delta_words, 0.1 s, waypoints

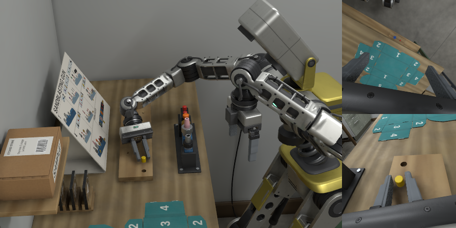R -132 1205 1584, 27 45 -85, -95 0 -30, 24. L 162 889 1214, 0 100 0, 32 0 -95, 110. Camera 1244, -2 55 84, 100 3 0

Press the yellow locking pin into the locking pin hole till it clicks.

R down 1 tipaway 0 close 17 L right 0
